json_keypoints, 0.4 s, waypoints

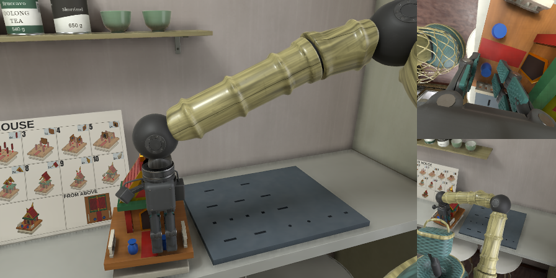R 540 250 99, 0 0 -100, 100 -7 0, 36. Camera -17 289 535, 90 -23 -36, -25 -97 -2
{"arm": {"points": [540.3, 249.9, 218.6, 511.8, 252.1, 98.7, 568.0, 248.1, 98.5]}}

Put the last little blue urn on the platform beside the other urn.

{"arm": {"points": [518.5, 215.1, 284.7, 484.4, 218.0, 164.7, 552.6, 212.5, 164.7]}}
